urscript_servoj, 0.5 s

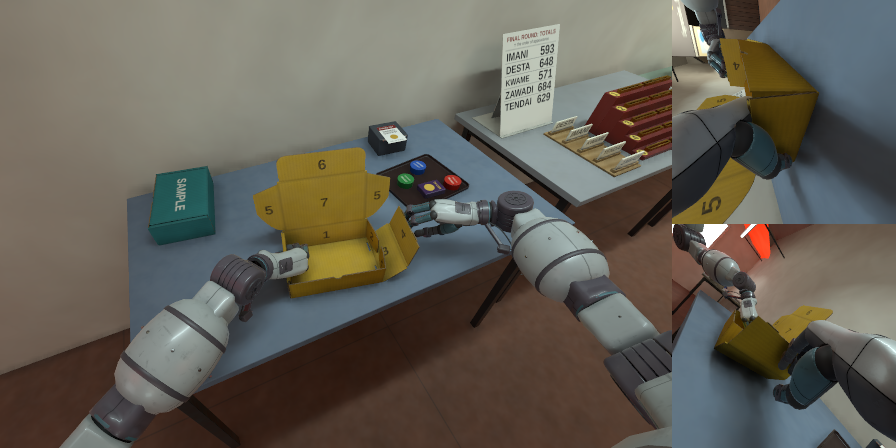R joints 34 40 -19 65 124 -71 -104, 693 -337 75, 32 58 -75, 14 75 64, 29, tips 21 34 153, 30 83 155, 6 83 154. L joints 29 25 -41 99 26 -38 -64, 700 26 30, 80 10 -59, -6 100 8, 3, tips 21 -46 152, 29 -69 153, 5 -69 153. Torso joints 551. Base. Head -10 47. Camera 129 -14 750, 67 -12 -73, -17 -98 0
servoj([0.5892, 0.7064, -0.3264, 1.1418, 2.1608, -1.2465, -1.8087]) # right
rq_move(194) # right
set_thumb([0.021, 0.034, 0.153]) # right
set_index([0.030, 0.083, 0.155]) # right
set_middle([0.006, 0.083, 0.154]) # right
servoj([0.5092, 0.4422, -0.7134, 1.7294, 0.4598, -0.6548, -1.1245]) # left
rq_move(249) # left
set_thumb([0.021, -0.046, 0.152]) # left
set_index([0.029, -0.069, 0.153]) # left
set_middle([0.005, -0.069, 0.153]) # left
set_torso([0.551])
set_base([0.000, 0.000, 0.0000])
set_head([-0.1753, 0.8208])

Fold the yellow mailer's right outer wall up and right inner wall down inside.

servoj([0.7299, 0.6627, -0.4496, 1.1155, 2.0809, -1.3793, -1.7904]) # right
rq_move(169) # right
set_thumb([0.022, 0.029, 0.153]) # right
set_index([0.030, 0.088, 0.155]) # right
set_middle([0.006, 0.088, 0.154]) # right
servoj([0.5045, 0.4451, -0.7169, 1.7229, 0.4486, -0.6230, -1.1394]) # left
rq_move(255) # left
set_thumb([0.019, -0.078, 0.137]) # left
set_index([0.029, -0.050, 0.144]) # left
set_middle([0.006, -0.059, 0.148]) # left
set_torso([0.550])
set_base([0.000, 0.000, -0.0003])
